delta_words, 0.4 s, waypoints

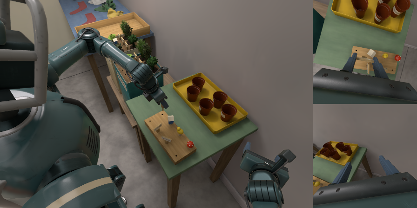R 325 566 266, 46 50 74, 84 2 -54, 82. L -1 592 529, 33 93 18, 50 -1 -86, 47. Base. Camera 770, -4 75 66, 100 5 0

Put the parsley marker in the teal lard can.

R right 0 L left 42 down 5 away 142 tipaway 1 cw 1 close 8 B500500500
